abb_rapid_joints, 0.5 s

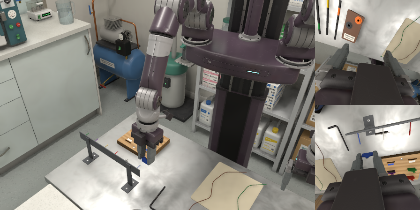R joints -4 53 20 75 -1 25 16, 545 -155 92, 11 0 -99, -19 -98 -2, 29. L joints 16 45 19 82 0 34 -16, 496 312 144, 0 0 -100, 0 -100 0, 94. Torso joints 881. Base. Camera 1103 186 781, -71 -38 -59, -47 88 0
T_ROB_R: MoveAbsJ [-4.1,53.4,20.4,75.2,-0.8,24.5,15.7], vmax, fine, tool0;
T_ROB_R: g_MoveTo 29.4;
T_ROB_L: MoveAbsJ [15.8,45.1,18.7,82.4,0.0,33.7,-15.9], vmax, fine, tool0;
T_ROB_L: g_MoveTo 94.0;
Set_torso [881.2];
Set_base [0.0,0.0,0.0];

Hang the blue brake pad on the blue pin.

T_ROB_R: MoveAbsJ [-4.3,58.9,16.7,67.7,-0.2,30.3,15.3], vmax, fine, tool0;
T_ROB_R: g_MoveTo 26.6;
T_ROB_L: MoveAbsJ [15.9,45.1,18.7,82.4,0.1,33.7,-15.9], vmax, fine, tool0;
